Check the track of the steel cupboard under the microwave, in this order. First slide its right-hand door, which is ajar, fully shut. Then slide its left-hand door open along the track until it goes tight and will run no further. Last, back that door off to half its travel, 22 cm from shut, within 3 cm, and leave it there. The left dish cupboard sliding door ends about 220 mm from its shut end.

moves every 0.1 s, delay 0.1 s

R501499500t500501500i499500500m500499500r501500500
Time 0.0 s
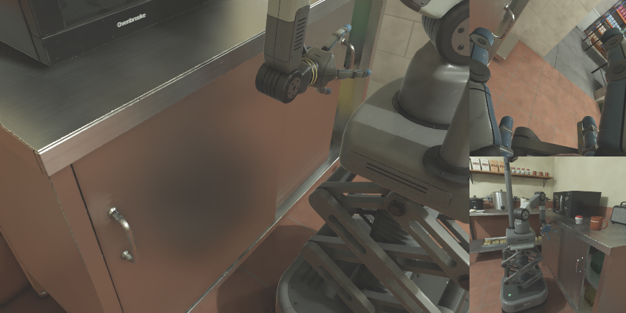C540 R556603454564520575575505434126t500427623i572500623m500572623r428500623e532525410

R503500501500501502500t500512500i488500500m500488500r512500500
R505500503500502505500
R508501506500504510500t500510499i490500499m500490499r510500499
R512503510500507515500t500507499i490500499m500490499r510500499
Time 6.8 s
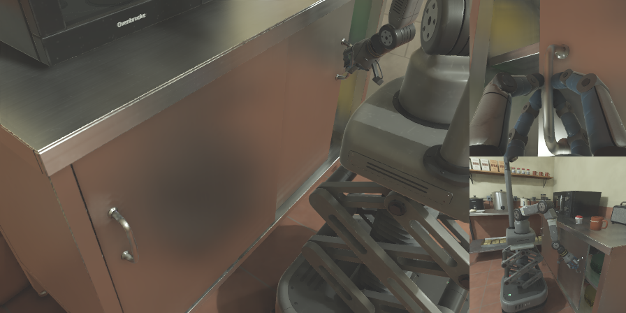C540 R588646531476571567417450524009t500486622i513500622m500509620r491500620e598542469

Rt500511495i487500493m500492496r508500496
Rt500514493i482500490m500488493r513500493
Rm500489494r512500493
Rt500512493i484500491m500490495r510500494
Rt500512494i485499492m500492496r509499495
Rt500511495r508499496
Ri486499493m501493496r508499496
R501497499i486499493m501493496r508499496
Rt500510495i487499494m501494497r507499496
Rt500509495i488499494m501495497r506499496
Ri489499494m501495497r505499496
Rt500508496i489499495m501496498r505499498
R502497501i489499495m501496498r505499498
R505497505i489498494m501495497r505499497
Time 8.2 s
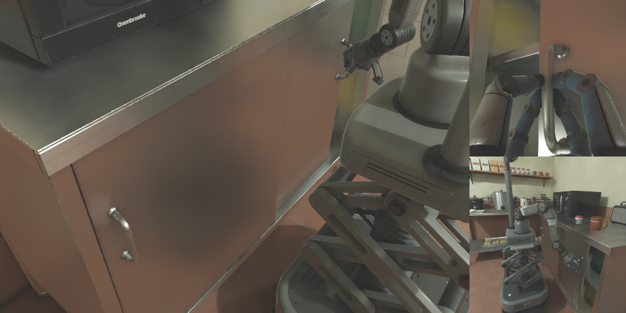C540 R588646531476571566417450524009t500487623i514500623m500509621r491500621e598542469

R510498512i489498494m501495497r505498497
R516498519i489498495m501496498r504498498
R522497527i490498495m502497498r503498498
R527497534i489498495m502496498r503498498
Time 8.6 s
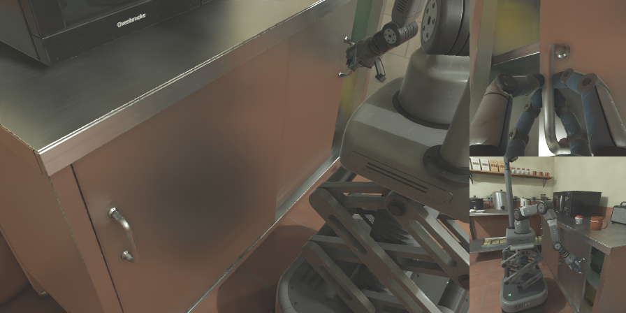C540 R592646536476571566417450524008t500487623i514500623m500509621r492500620e600544469

R529497537i489498495m502496498r503498498
R528498536i488498495m502497498r503498499
R525498531i488498495m502497499r502498499
R521498526i489498494m500495497r504500497
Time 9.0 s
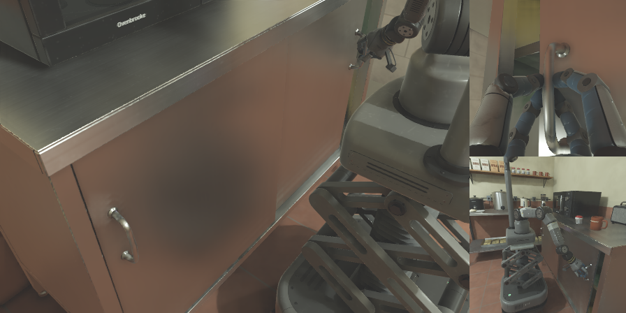C540 R604646551476571566417450524007t500487623i515500623m500508620r492500620e606553470

R515498520i489498494r504500497
R511498513i489498495m500496498r503500498
R507498508t501507496i489498495m500496498r504500498
R505498506500500500500t501508496i488498494m500495497r505500497
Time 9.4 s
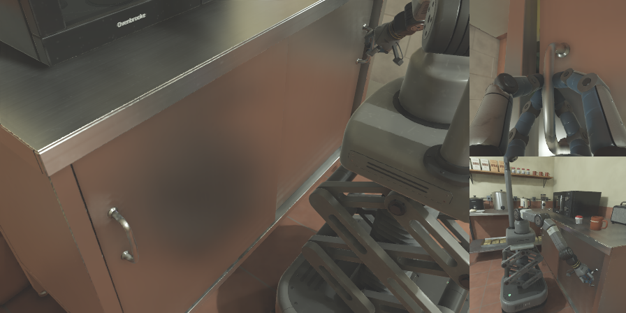C540 R612646560477571567417450524007t500487623i515500623m500508620r492500620e609564470

R504498504t501508496i488498494
R503498503t501508496i487498494
Ri486498494m500495497
hold
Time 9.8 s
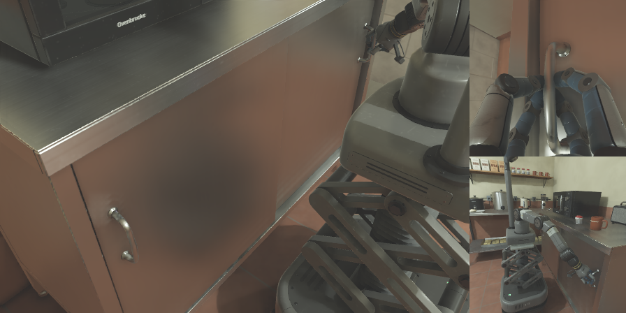C540 R613646562476571566417450524005t500489622i516500623m500507620r493500619e609567470

hold
R502498500r504500498
R501498500t500502499i490500496m500499500r501500500
Rt500492501i502500499m500510503r489500503
Rt500486502i509500500m500517504r483500504
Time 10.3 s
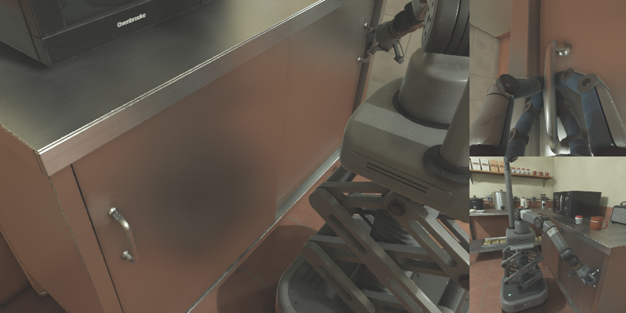C540 R612645562476571566417450524004t500490621i515500623m500507620r493500619e609567470

R502498499t500486502i510500500m500516503r484500503
Rt500491501i509500500
Rt500497500i507500500
Ri502500500
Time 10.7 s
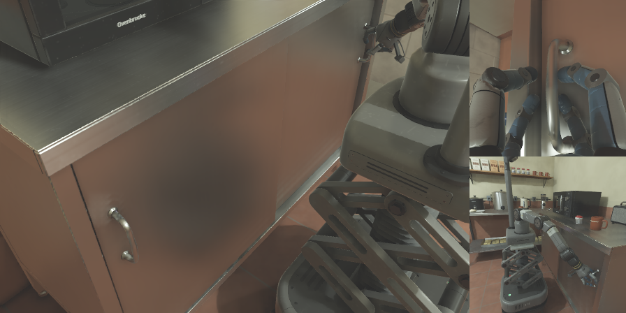C540 R613645562477571567417450524034t500476624i524500623m500523623r477500623e609567470

Ri499500500
R500499499t500494500i504500500m500506500r494500500
R501499496t500491500i507500500m500509500r491500500
R502498493
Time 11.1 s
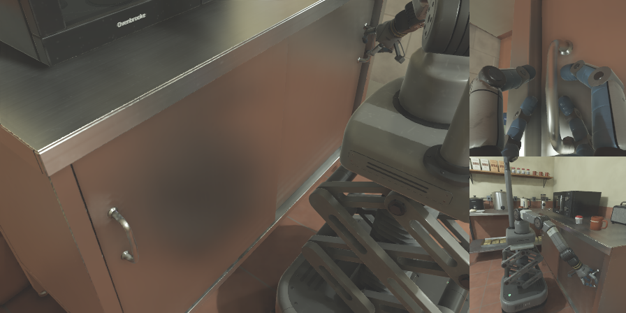C540 R613645562477571567417450524041t500472623i528500623m500527623r473500623e609567470

R504497487
R505498481
R502498474500499500500i501500500
R497499468499498499500
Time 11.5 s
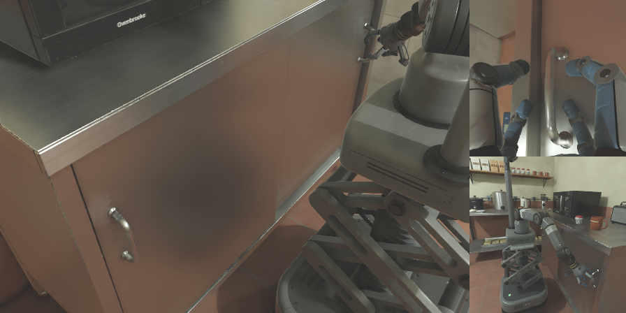C540 R615645555476571567417450524053t500466623i533500623m500533624r467500623e611560469

R489499463498497499500
R481500461498496499500
R473501459497496499500
R468501457496495498500
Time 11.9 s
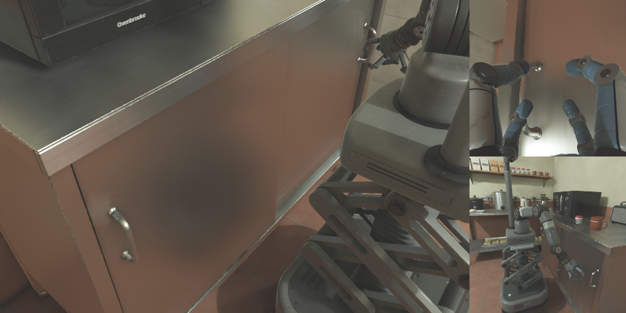C540 R608645539475573564415452522054t500466623i533500623m500534624r467500623e611548468

R466501457497494498500
R465502457497494499500
R465502456496494499500
R465502457496495498500
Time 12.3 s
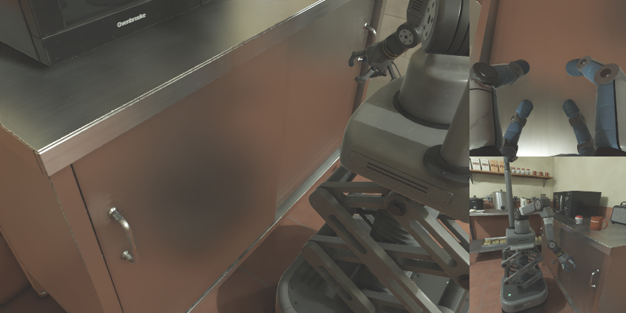C540 R593646520472577558413455517054t500466623i533500623m500534624r467500623e605538467

R465502457497495498500
R466502457497494498500
R466501457496494498500
R466502458496495499500
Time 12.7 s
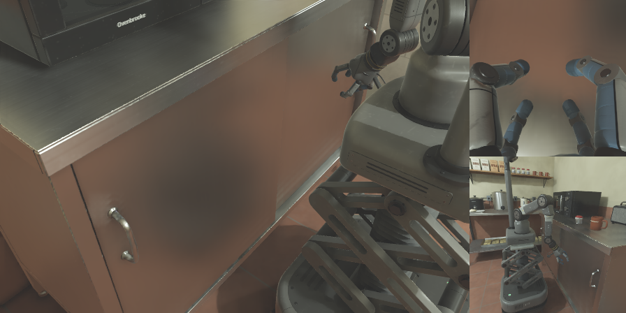C540 R577647501470580551410459512054t500466623i533500623m500534624r467500623e595533466

R465502457497495499500
R465502456497494498500
R466501458497493498500
R466501457497492498500
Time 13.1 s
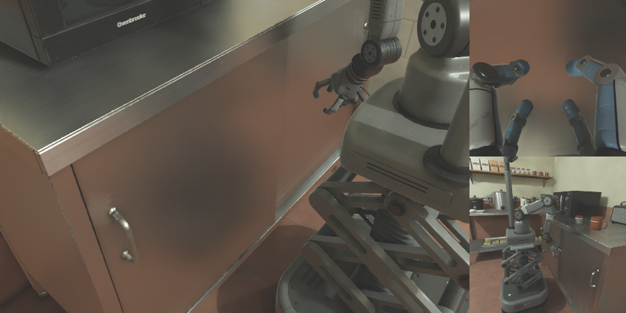C540 R561648482469584545408462507054t500466623i533500623m500534624r467500623e580533465

R466502456497491498500
R466502456497490499500
R466501456497490499500
R466501457498489499500
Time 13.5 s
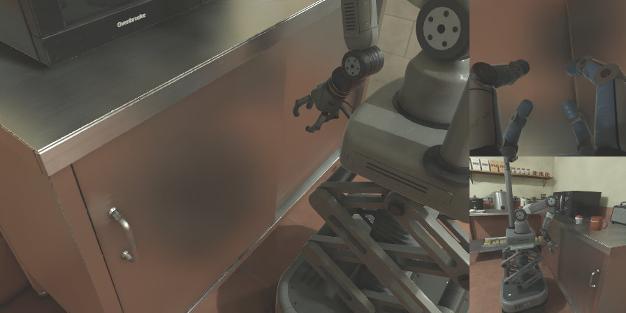C540 R546649463465586537407465495054t500466623i533500623m500534624r467500623e559534458

R466501457499488499500
R466500456499489499500
R466499455499489500500
R466498456499489501500
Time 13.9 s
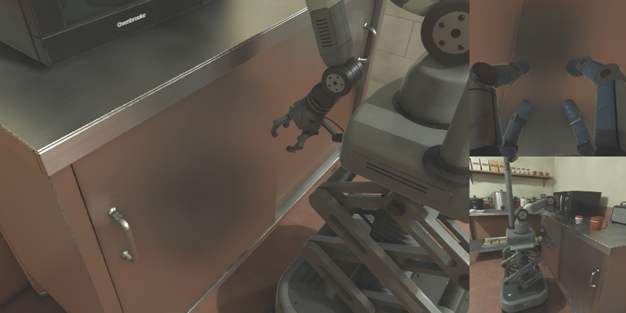C540 R530650444462588529408467481054t500466623i533500623m500534624r467500623e538534440

R467497457500489501500
R467497456500489502500
R467497455500490503500
R468497456501491502500
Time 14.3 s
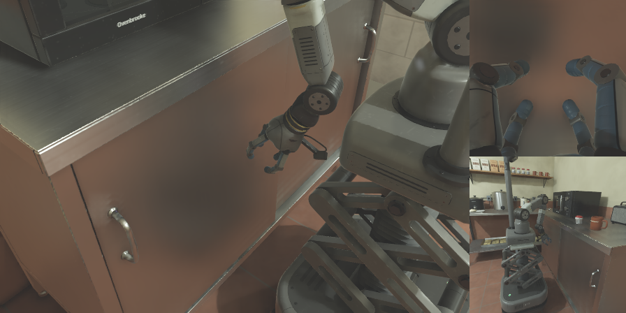C540 R515649425456587523413465466054t500466623i533500623m500534624r467500623e529532416

R468496456501492503500
R470495456501493503500
R472495455501494503500
R472494453500495504500
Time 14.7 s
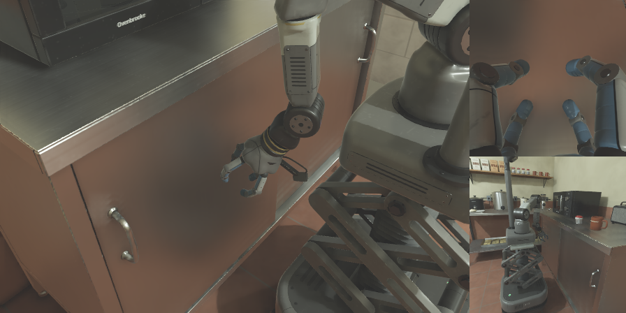C540 R500648406451585520418463455054t500466623i533500623m500534624r467500623e528531396

R474494452500496504500
R476494452501497504500
R477493452501498505500
R477493451501498505500
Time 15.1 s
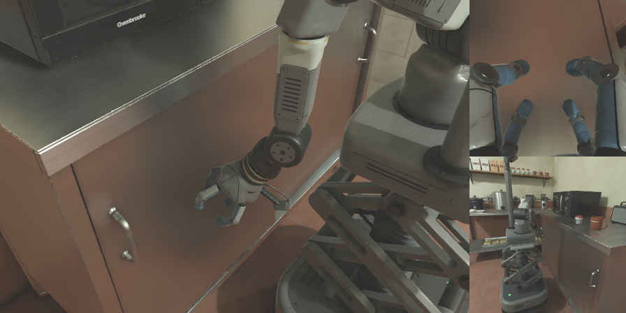C540 R488646385445581519423459451054t500466623i533500623m500534624r467500623e532532381

R477493452501498504500
R478494455501498504500
R482494462501498503500
R486495470500499503500
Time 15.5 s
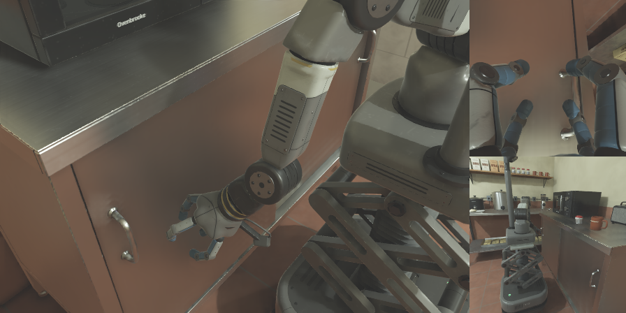C540 R478644365439577519427455448054t500466623i533500623m500534624r467500623e536536369

R490496479500499502500
R495497488500499501500
R498498495
hold
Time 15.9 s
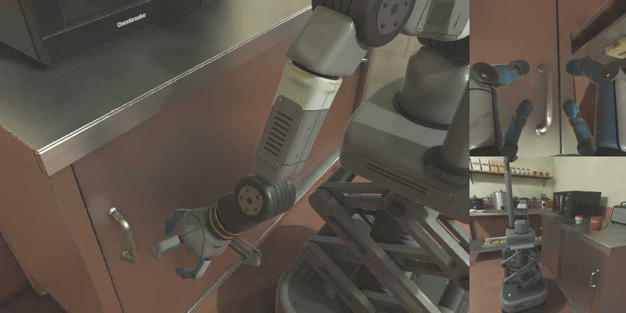C540 R473642356437576518429454447054t500466623i533500623m500534624r467500623e537539365

hold
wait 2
R501499501
R501499502
hold
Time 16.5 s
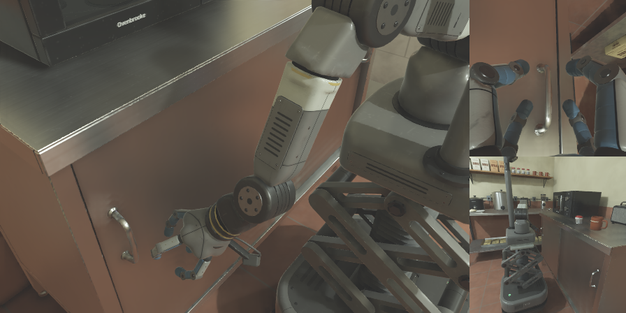C540 R473642356437576518429454447054t500466623i533500623m500534624r467500623e537540365

hold
hold
R496500501t500503499i496500499m500496499r503500499
R491501502t500508498i489500497m500488497r511500497
R485501504t500503499i496500499m500495499r504500499
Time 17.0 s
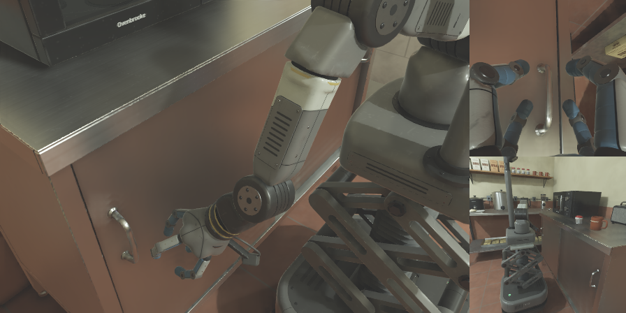C540 R473643357437576518429454447053t500467623i533500623m500533623r467500623e537540366

R479502506t500508498i489500497m500489497r511500497
R474503507t500498501i504500502m500505501r496500502
R471503508
R475503507m500507502
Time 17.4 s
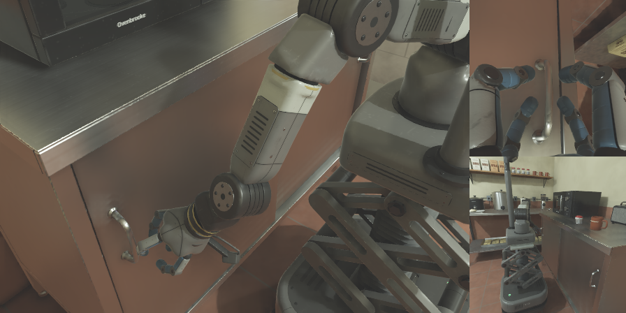C540 R463644359437576518429454447037t500474622i524500621m500524621r476500621e533545369

R481502505t500503501i497500501m500497501r503500501
R487500504m500496500
R492499502t500505500m500495500
Rt500506498i491500497m500492498r509500497
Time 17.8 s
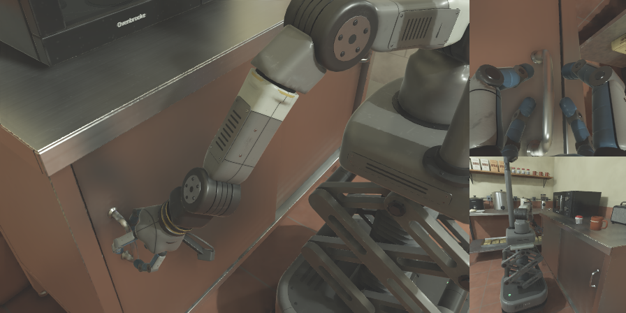C540 R454646362437576518429454447041t500473623i527500624m500527623r473500623e530550372

Rt500501500i499500500m500499500r501500500
Ri501500500
Rt500504501i496500501m500496501r503500501
Rt500506500i495500500r505500500
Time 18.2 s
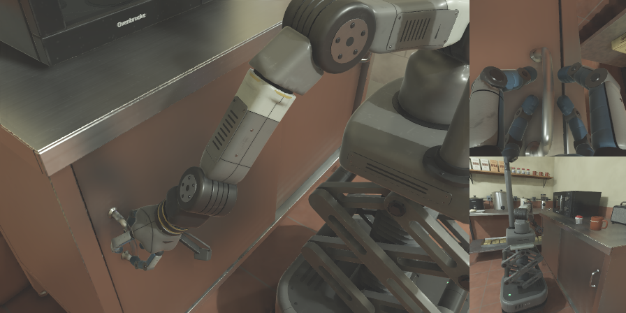C540 R453646362437576518429454447035t500476623i523500623m500524623r476500623e529551372

Rt500508497i488500496m500489496r512500496
Rt500504500i495500500m500496500r504500500
Rt500503501i496500501m500496501r503500501
Ri503500502m500499502r501500502
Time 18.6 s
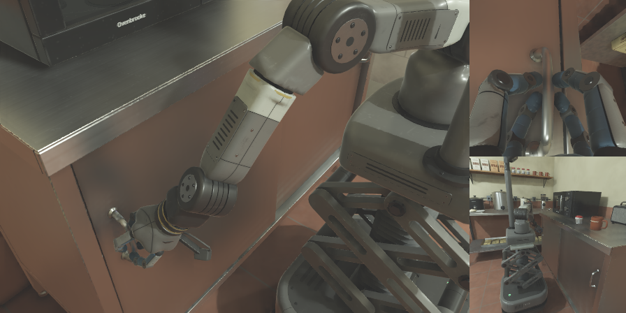C540 R453646362437576518429454447019t500483622i516500622m500516622r484500622e529551372

Rt500504500i503500500m500496500r503500500
Rt500507497i489500495m500490495r510500495
Rt500509494i484500492m500487492r513500492
Rt500506496i487500494m500492495r509500495
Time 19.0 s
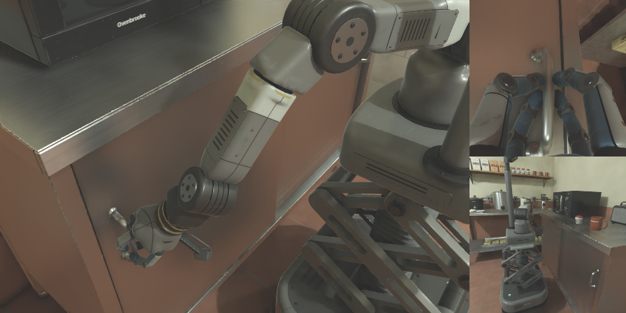C540 R453646362437576518429454447010t500487623i515500622m500510621r490500621e529551372

Rr504500498
Rt500508496i486500493m500493496r506500496
Rt500511494i483500490m500490494r510500494
hold
Rt500510494
hold
Ri483499491
hold
R502496500i482499490r509499494
hold
Rt500511494i481499489m500489493r511499493
Rt500513492i478499486m500487491r513499491
Rt500515491i476499484m500484489r516499489
R504497502i475499483r516499489
